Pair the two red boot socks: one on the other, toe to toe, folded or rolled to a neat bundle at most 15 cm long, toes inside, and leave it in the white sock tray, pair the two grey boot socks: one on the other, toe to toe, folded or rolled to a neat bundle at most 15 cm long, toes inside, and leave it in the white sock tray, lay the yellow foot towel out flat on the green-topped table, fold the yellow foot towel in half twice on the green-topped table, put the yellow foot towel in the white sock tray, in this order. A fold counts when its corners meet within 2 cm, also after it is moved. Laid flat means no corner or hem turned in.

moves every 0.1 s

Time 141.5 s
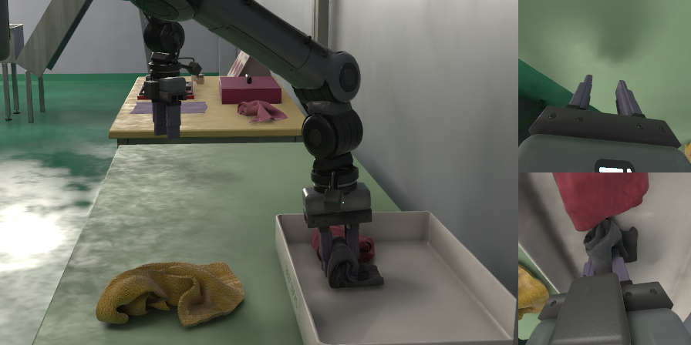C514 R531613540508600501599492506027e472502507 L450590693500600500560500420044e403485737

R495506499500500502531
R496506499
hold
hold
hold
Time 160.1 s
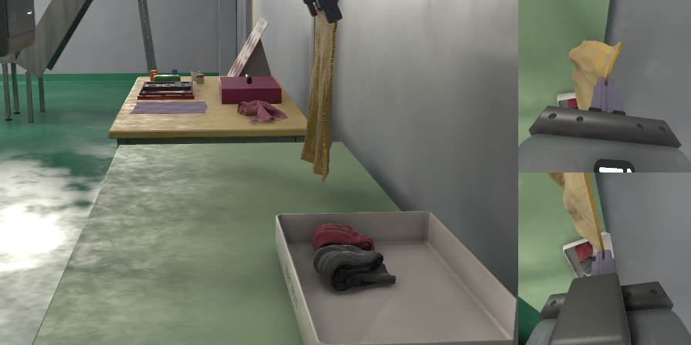C514 R533522601540591503591459504002e449452550 L530522659541591501591459504003e445451706

hold
hold
hold
hold
hold
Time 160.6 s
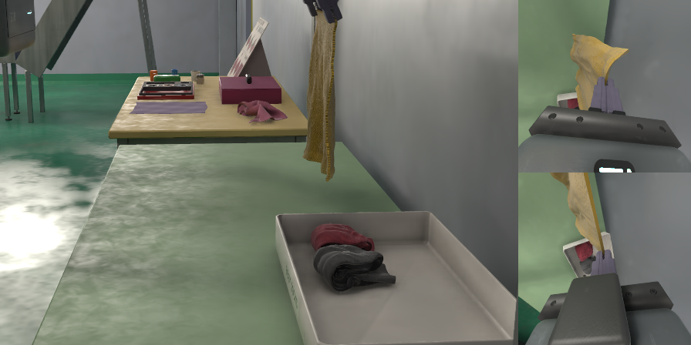C514 R533522602540591503591459504002e449452550 L530522659541591501591459504003e445451706

hold
hold
hold
hold
hold
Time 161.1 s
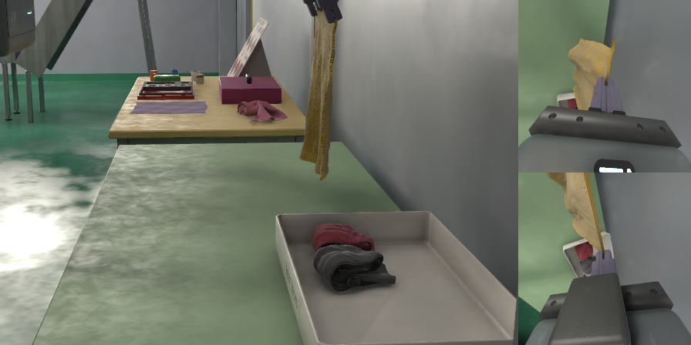C514 R533522602540591503591459504002e449452550 L530522659541591501591459504003e445451706

hold
hold
hold
hold
hold
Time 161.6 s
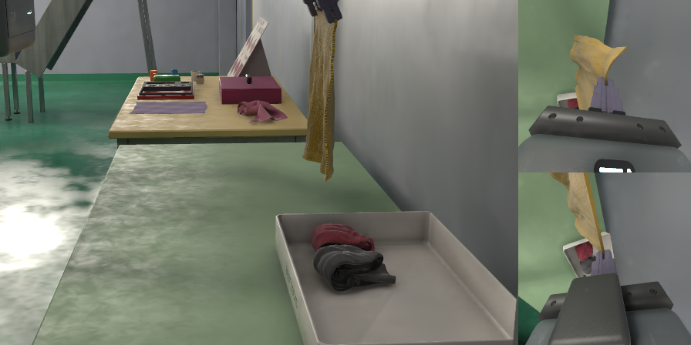C514 R533522602540591503591459504002e449452550 L530522659541591501591459504003e445451706

hold
hold
hold
hold
hold
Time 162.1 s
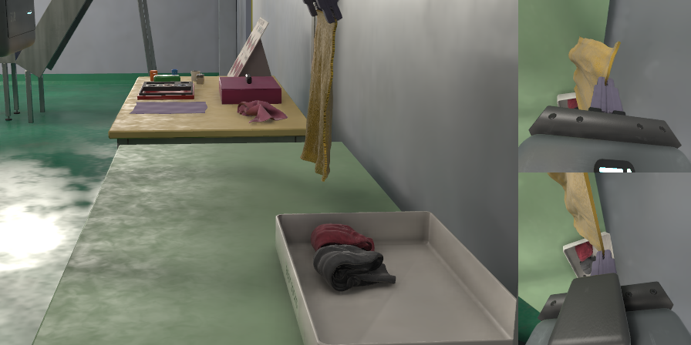C514 R533522602540591503591459504002e449452550 L530522659541591501591459504003e445451706

hold
hold
hold
hold
hold
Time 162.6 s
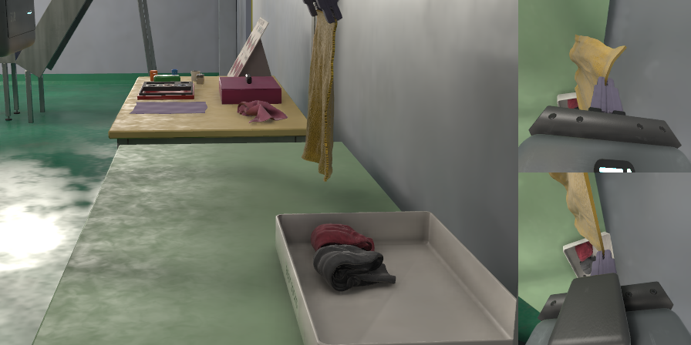C514 R533522602540591503591459504002e449452550 L530522659541591501591459504003e445451706

hold
hold
R501505497 L500504503501499500490
R500511498 L499510502
R499520499499500500500 L498520500501498500500
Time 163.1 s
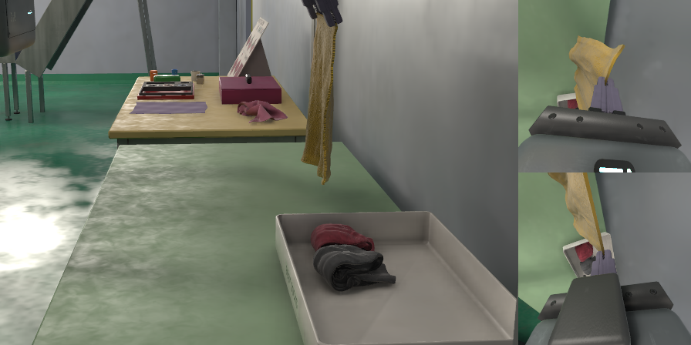C514 R533524602540591503591459504002e450453550 L530524659541591501591459504003e446452706

R498528501499499500500 L496528499e505508500
R493533501 L491533498500498500500
R486535500 L485535498
R479535498500499500500 L478535498
R473532498e499507485 L473533498
